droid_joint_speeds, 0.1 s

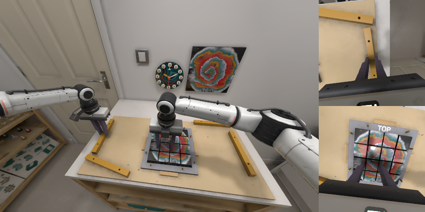R joints 77 16 -84 91 78 -92 -100, 449 -27 894, 0 0 -100, -11 -99 0, 55. L joints 97 45 -114 79 99 -72 29, 538 314 883, 0 0 -100, 5 100 0, 21. Torso joints 386. Base. Head 0 38. Camera 156 0 1368, 79 0 -61, 0 -100 0

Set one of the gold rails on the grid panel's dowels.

[0.05, 0.01, 0.04, 0.03, 0.04, -0.05, 0.02, 0.57, 0.12, 0.04, 0.05, 0.06, 0.03, -0.15, 0.02, 0.90, 0.000, 0.000, 0.000, 0.00, 0.00, 0.00]
